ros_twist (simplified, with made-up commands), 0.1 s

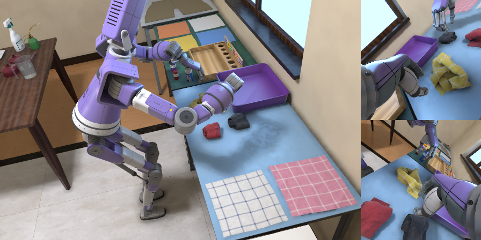R 533 -129 889, 0 0 -100, -4 100 0, 35, tips 15 22 124, 21 72 125, 4 72 125, -12 73 122. L 441 131 894, 0 0 -100, -94 35 0, 36, tips 15 -21 124, 21 -72 126, 4 -72 125, -13 -73 122. Base. Camera 209 -1298 1876, 6 75 -66, 97 -19 -13

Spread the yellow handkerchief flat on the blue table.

right_twist: {linear: {x: 0.000, y: 0.000, z: 0.000}, angular: {x: 0.00, y: 0.00, z: 0.00}}
right_gripper: {position: 0.036}
right_thumb: {thumb_x: 0.000, thumb_y: 0.000, thumb_z: 0.000}
right_index: {index_x: 0.000, index_y: 0.000, index_z: 0.000}
right_middle: {middle_x: 0.000, middle_y: 0.000, middle_z: 0.000}
right_ring: {ring_x: 0.000, ring_y: 0.000, ring_z: 0.000}
left_twist: {linear: {x: 0.000, y: 0.000, z: 0.000}, angular: {x: 0.00, y: 0.00, z: 0.00}}
left_gripper: {position: 0.036}
left_thumb: {thumb_x: 0.000, thumb_y: 0.000, thumb_z: 0.000}
left_index: {index_x: 0.000, index_y: 0.000, index_z: 0.000}
left_middle: {middle_x: 0.000, middle_y: 0.000, middle_z: 0.000}
left_ring: {ring_x: 0.000, ring_y: 0.000, ring_z: 0.000}
cmd_vel: {linear: {x: -0.016, y: 0.055}, angular: {z: 0.03}}
